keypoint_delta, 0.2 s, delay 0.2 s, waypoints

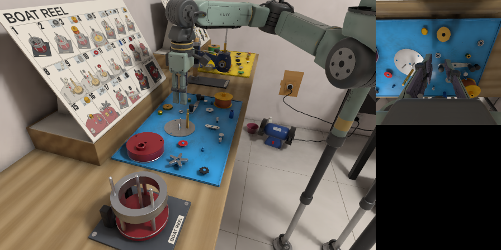R -16 318 659, 0 100 0, 33 0 94, 28. Camera 387, 1 55 84, 100 -1 0

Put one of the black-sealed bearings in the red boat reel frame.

R497535499501501502500500502
